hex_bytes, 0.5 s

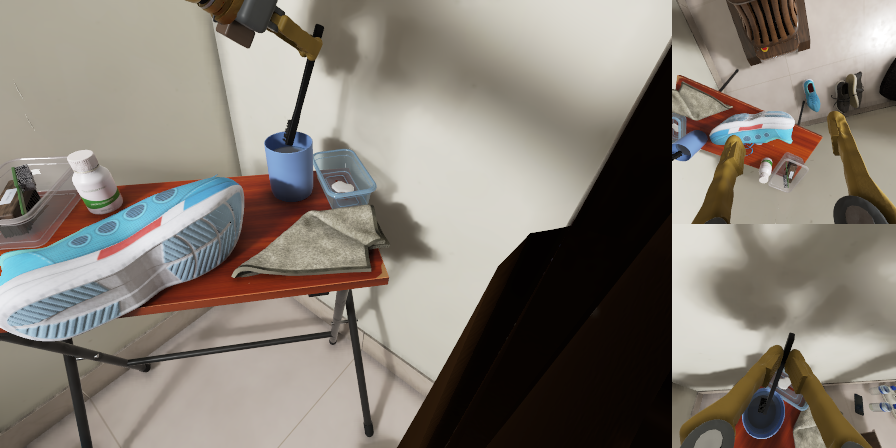R -39 128 543, 67 56 49, 59 0 -81, 5. L -257 56 143, 0 100 0, -65 0 -76, 100. Camera 364, 1 65 76, 100 -1 0

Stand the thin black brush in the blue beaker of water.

52C7F8940800800800FFF800800800800800800000
